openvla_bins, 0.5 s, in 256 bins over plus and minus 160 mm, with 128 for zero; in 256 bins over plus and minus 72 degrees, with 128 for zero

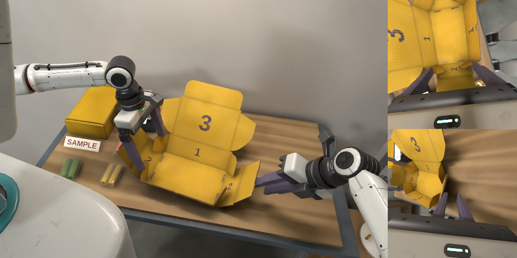R 184 153 738, -48 32 82, 81 52 27, 30. L -126 58 812, 17 73 66, -34 67 -66, 125. Base. Camera 1517, 4 -71 -71

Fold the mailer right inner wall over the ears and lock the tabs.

86 116 138 131 122 132 99 137 143 129 126 128 129 174 128 128 128
